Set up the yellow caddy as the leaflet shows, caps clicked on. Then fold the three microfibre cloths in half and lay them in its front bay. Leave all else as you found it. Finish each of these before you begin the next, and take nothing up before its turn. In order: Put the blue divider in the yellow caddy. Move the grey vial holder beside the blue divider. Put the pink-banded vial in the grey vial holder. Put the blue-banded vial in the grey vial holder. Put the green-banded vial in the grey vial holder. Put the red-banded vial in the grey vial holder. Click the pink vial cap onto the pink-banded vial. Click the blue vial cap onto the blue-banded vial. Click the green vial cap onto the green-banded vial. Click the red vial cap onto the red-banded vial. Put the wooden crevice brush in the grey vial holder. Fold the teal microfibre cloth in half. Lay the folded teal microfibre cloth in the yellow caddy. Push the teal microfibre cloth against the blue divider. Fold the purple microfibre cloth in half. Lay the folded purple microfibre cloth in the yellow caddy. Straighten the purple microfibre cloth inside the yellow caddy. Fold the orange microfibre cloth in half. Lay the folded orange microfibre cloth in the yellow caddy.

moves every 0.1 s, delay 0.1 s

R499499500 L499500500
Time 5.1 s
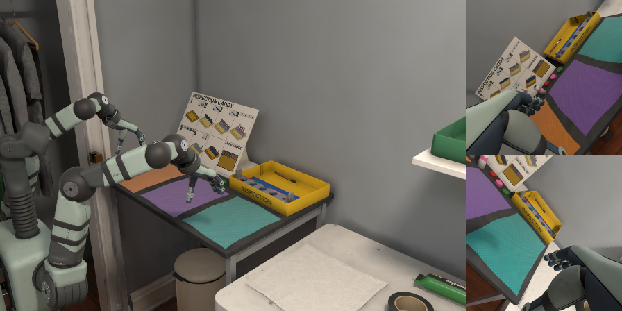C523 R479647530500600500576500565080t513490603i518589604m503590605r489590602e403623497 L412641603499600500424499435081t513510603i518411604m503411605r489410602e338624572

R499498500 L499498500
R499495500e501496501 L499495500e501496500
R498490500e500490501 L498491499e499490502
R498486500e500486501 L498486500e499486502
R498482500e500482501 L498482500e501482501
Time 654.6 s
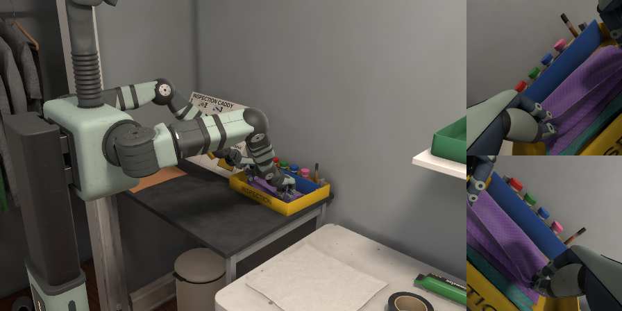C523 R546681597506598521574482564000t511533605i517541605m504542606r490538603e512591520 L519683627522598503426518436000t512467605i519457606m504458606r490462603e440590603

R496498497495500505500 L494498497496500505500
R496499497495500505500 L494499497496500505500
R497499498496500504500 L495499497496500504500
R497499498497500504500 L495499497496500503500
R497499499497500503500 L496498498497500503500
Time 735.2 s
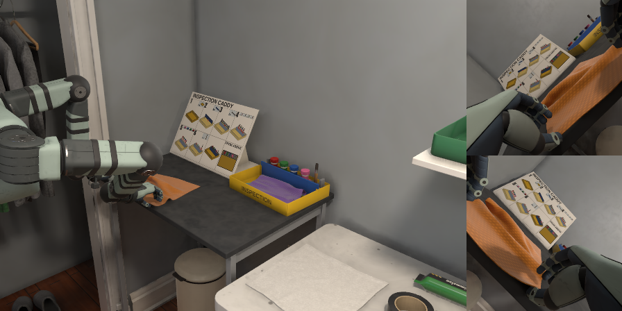C523 R429686594526587543563451561024t513521605i517558605m503558605r490558602e442613515 L397687623543587525437548439025t513480605i518442606m504442605r490442602e370587602

R497498498499500501500t500494500i500505500m500505500r500505500 L497498498499500501500t500504500i500496500m500496500r500496500
Rt501499500i500502500m501502500r500502500 L498499498t500501500i500499500m500499500r500499500
R498500498499500501500t501497500i500505500m501505500r500505500 L499501498t500505500i500495500m500495500r500495500
R497501499t501500500i500502500m500502500r500502500 L500502498t500502500i500498500m500498500r500498500
R497502499500500501500t500496500i500505500m500505500r500505500 L500502497499500501500t500504500i500496500m500496500r500496500
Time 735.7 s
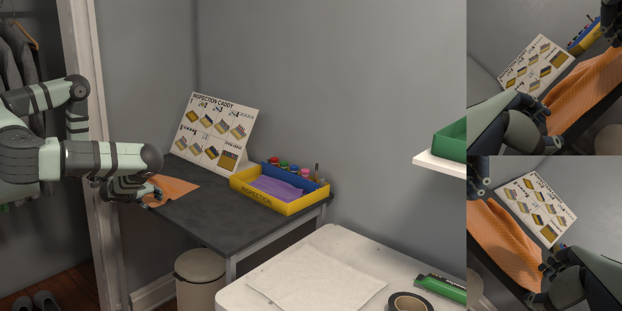C523 R428686593525588541563453561036t512514605i517563605m504563605r490564603e443614514 L397687623542587524437547438034t512484605i518438606m504437605r490437602e370587601

R497502499500500501500t500498500i500502500m500502500r500502500 L500502497t500501500i500499500m500499500r500499500
R497503499499500501500t500495500i500505500m500505500r500505500 L500502497t500504500i500496500m500496500r500496500
R498502499t500498500i500502500m500502500r500502500 L500502498500500501500t500502500i500498500m500498500r500498500
R498502498t500495500i500504500m500504500r500505500 L501502498499500501500t500505500i500495500m500495500r500495500
R497503498499500501500t500498500i500502500m500502500r500502500 L501502498t500502500i500499500m500499500r500499500
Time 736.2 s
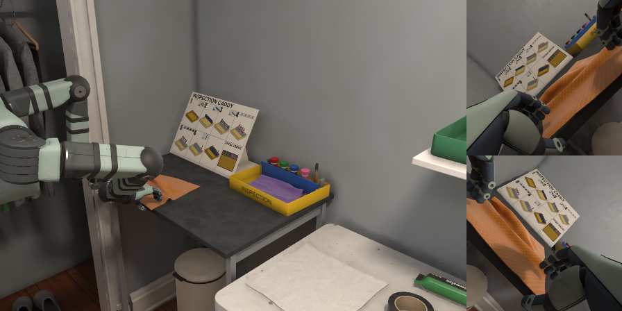C523 R427687593524588540564455562046t512510605i517569605m503569605r490569603e443616514 L397688622541588523436546438043t512488605i518433606m504433605r490432602e369587602

R497503499t500495500i500505500m500505500r500505500 L500502497t500505500i500496500m500496500r500496500
R498503499t500498500i500502500m500502500r500502500 L500502497500500501500t500502500i500498500m500498500r500498500
R498502499500500501500t500495500i500505500m500505500r500505500 L501502497499500501500t500505500i500495500m500495500r500495500
R497502499499500501500t500497500i500502500m500502500r500502500 L500502498t501502500i500498500m500498500r500498500
R497502499t500494500i500505500m500505500r500505500 L500502497499500501500t501505500i500495500m500495500r500495500
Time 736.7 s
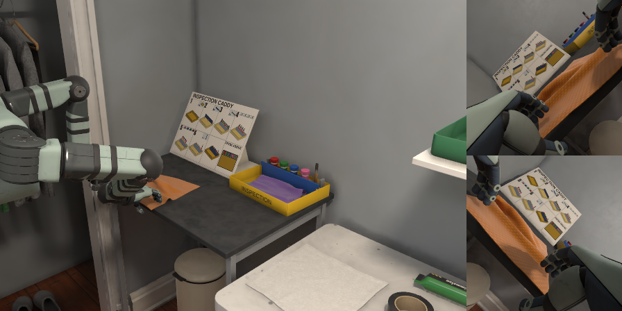C523 R426689592523589539565456563055t512505605i518574605m503574605r489574603e442618513 L398690621540589522436544437052t512493605i518428606m504428605r489428602e368588604

R498503499t500492500i500507500m500507500r500507500 L500502498t500503500i500497500m500497500r500497500
R499503499t500490499i500509500m500510500r500510499 L500502499t500506500i500494500m500494500r500494500
R500503499t500490498i500510499m500511500r500509499 L499502499t500508500i500493500m500493500r500492500
R500503499i500507499m500508500r500507500 L499502499t500510500i500492500m500490500r500490500
R499503499r500505500 L500503499t500510498i500490498m500489499r500492500
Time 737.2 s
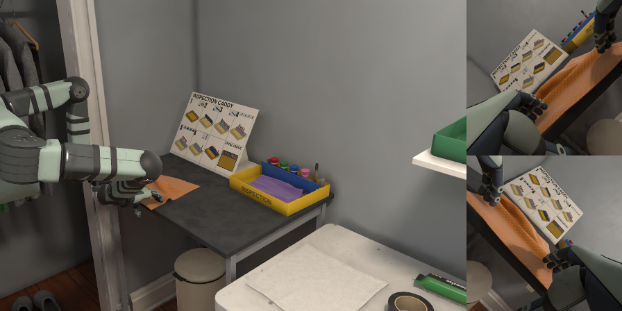C523 R425691592522590538565457563079t512494604i518585605m503585606r489585602e442619514 L398691620539590521435543437067t513500605i518421606m503421606r489420603e368589604

R499503499 L500503499r500493500
Lt500504499m500496500
R499501499 L499500500
L499500499
R500500499
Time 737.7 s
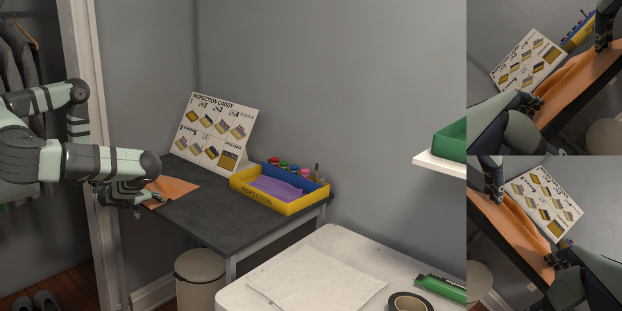C523 R425692592522590538565457563080t512490603i518589604m503589605r489590602e441619514 L398693620539590521435543437081t513511603i518411604m503410605r489410603e368590604

hold
hold
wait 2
R499501500 L500501500
hold
R499502499 L499501499
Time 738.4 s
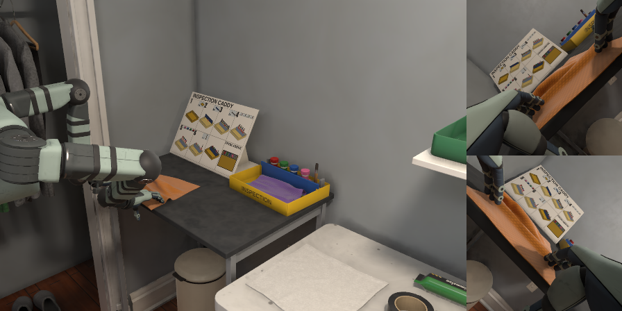C523 R425693592522590538565457563080t512490603i518589604m503590605r489590602e441619515 L398693620539590521435543437081t513511603i518411604m503410605r489410603e368591604

L499501499
Rm500499500 L500502499
L500502499
Rm500498500 L500501499
L500501499
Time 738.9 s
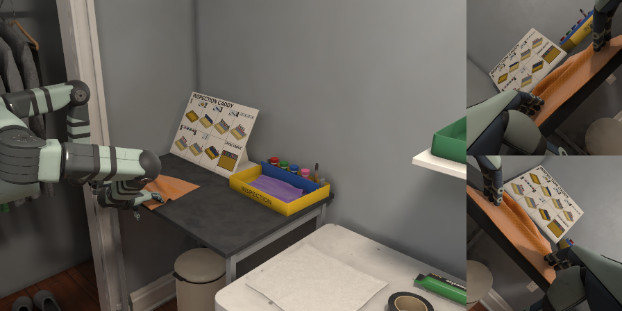C523 R425693592523589539565457563080t512490603i518589604m503591605r489590602e441619515 L398694620539590521435543437081t513511603i518411604m503410605r489410603e368592604

Rm500498501
R499502499 L499501499m500501500
R497502498 L498501498
R496501497m500497501 L496501497m500502500
R495501496 L495501496
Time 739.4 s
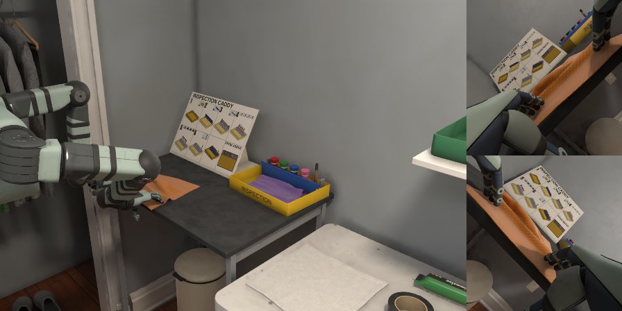C523 R424693592523589539565456563080t512490603i518589604m503593605r489591602e441619515 L397695619539590521436543437081t513511603i518411604m503408605r489409602e368592605

R495501495m501494501 L495500496r500501500
R494501495r500499500 L495500496m500504501
R494501495m500493501 L495501496m500505501r500502500
R495501495 L495501496r500502500
R495501495m500493501r500499501 L495501496m500506501r500503500
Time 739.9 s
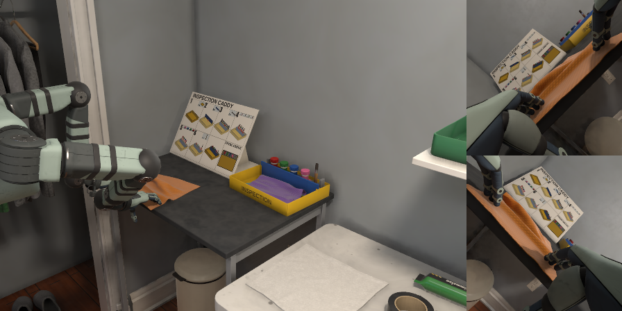C523 R423693590523589539565456563080t512490603i518590604m504592605r489591602e440619516 L395695618539590521435543437081t513511603i518411604m503408605r489409602e369593604

R495501495m500492502 L495501496
R495501495 L495501495m500507501
R494501495 L495501495
R494502495m500491502r500498500 L495501495m500507502
R494501495 L495502496m500507502
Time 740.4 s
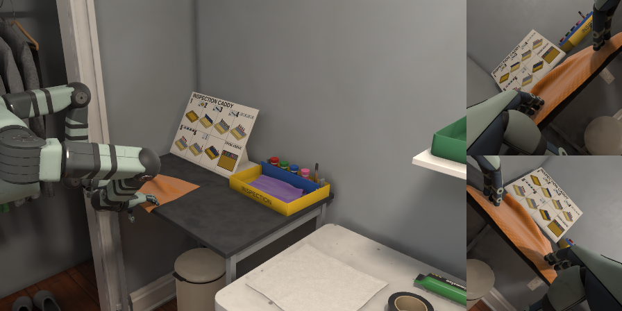C523 R421693588523589539565456563080t512490603i518589604m504592605r489591602e440618517 L394695616539589521435543437081t513510603i518411604m503408604r489410601e369593604

R494501495m500490501 L494502496m500508502r500502501
R494502495m500490501 L494501495
R494502495m500490501 L494501495m500510502
R494501495m499489501 L494502496
R495501496 L495502496m500510501r500503501
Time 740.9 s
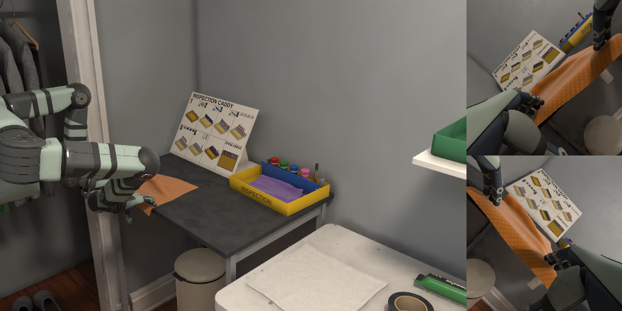C523 R419693587523589539565456563080t512490603i518589604m504591605r489590602e440618517 L392695615540589521436544437081t513510603i518411604m504408605r489410602e369594604

Lm499511501
Rm500489502 Lm499512501
Rr501499501
Lr500503501
Lm499511501
Rr500499500 Lm499512501
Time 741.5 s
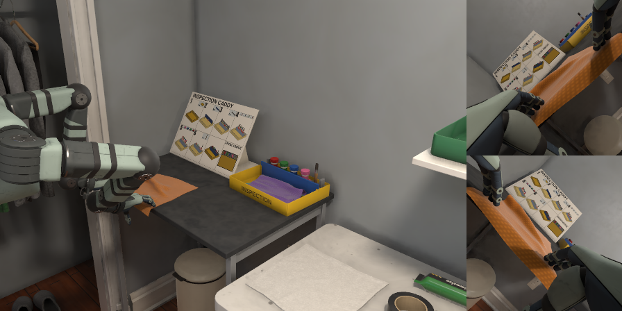C523 R418693586523589539565456563080t512490603i518589604m503590605r490589602e440618518 L391695614540589522436544437081t513511603i518411604m503410605r490410602e369595604

Lm499512502
Rm500489501
Lr501502501
Rm500488501
Rr500500499
hold
Rr500501500 Lm499512501
hold
Lm499513501r500501501
hold
hold
Lr500501500
Lm499512502
hold
hold
Rm500489502 Lr500501500
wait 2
R498502498
Rm500488501
R499502500 L499502500
R501501501 L500501500r500500499
R502501501 L500501501m500512501
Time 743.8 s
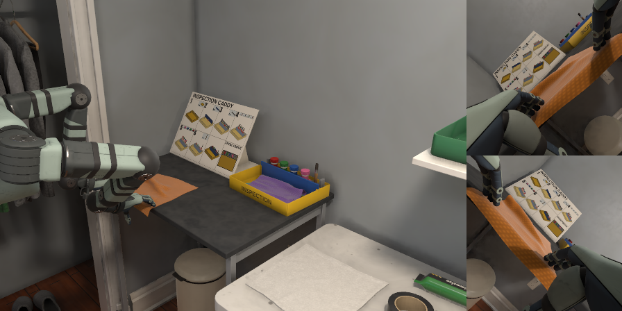C523 R418693586523589539565456562080t512490603i518589604m503589605r490590602e440618518 L391694614540589522436544437081t513511603i518411604m503411605r490411602e369594604

R502502502 L501502501r500499500
R503502502m500492501 L501502501m500510501
R503502502 L501502502m500509501
R504502502m500495502 L501501502m500508501
R504503503m500498502 L502502502m500506501
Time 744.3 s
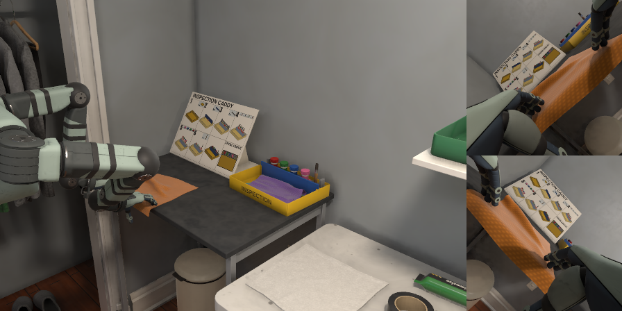C523 R420692588523589539564456562080t512490603i518589604m504583605r490590602e440618517 L392694615540589522436544437081t512511603i518411604m504414605r489410602e369594604

R504503503m499500502 L502502502m499504501
R504503503m499503501 Lm499503501
Rm499506501 L502502502m499501501
Rm500507500 Lm499500501
Rm500507500 Lm499498501
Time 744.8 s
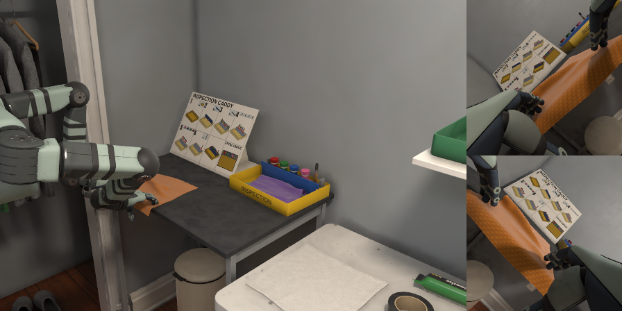C523 R421692589523589539564456563080t512490603i518589604m503582606r490590602e440618516 L392694615540589522436544437081t512511603i518411604m503417606r489410602e369593604

R502502500m500506499 Lm499497501
Rm500505499 Lm499496500
Lm499496500
L500502500m499496500
Rm499501500 Lm500496500
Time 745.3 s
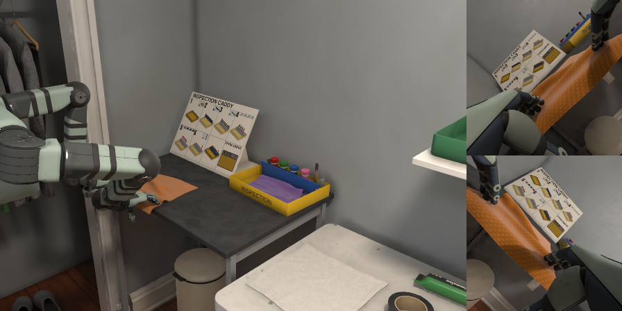C523 R421693589523590538565457563080t512490603i518589604m504591605r490590602e441618516 L393694616539589521436543437081t512511603i518411604m503413606r489410602e369593604

Rm499500500
hold
Rm500499500
hold
Rm500498500
hold
Rm500498500
hold
Rm500498500 Lm500500499
hold
hold
Rm501498500
Lm500501500
Rm501498500
Lm500501501
Rm500498501
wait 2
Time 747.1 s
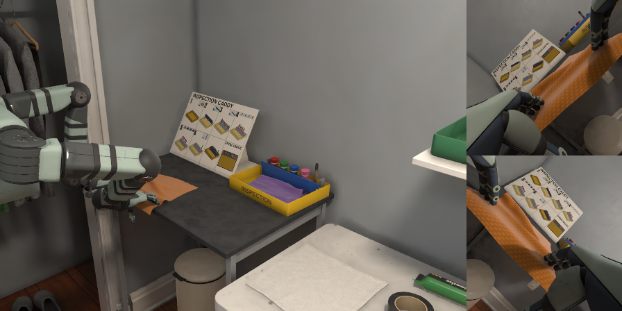C523 R421693589522590538565457563080t512490603i518589604m504589605r490590602e441618516 L393694616539590521435543437081t513511603i518411604m503410605r489410602e369593604

hold
hold
hold
Rm499499500 Lm500502500
hold
hold
hold
Rm500499501
hold
hold
Lm500502501
hold
Rm500499500
hold
hold
hold
hold
hold
hold
hold
hold
Lm500503500
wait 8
Rm499500500
hold
Rt500502501i500498501m499497500r500497500 Lt500499500i500501501m500503501r500501500
R500499499t501500501i500499500m500499500r500499500 L499498499
R499497499t500502501i500498501m500497500r500498500 L499496499t500498501i500503501m500506501r500503500
R499496499t500501500i500501500m500498500r500501500 L499495499t500500501i500501500m500504500r500501500
R499495499i500500501r499500500 L499494498t500499501i500502501m500504500r500501500
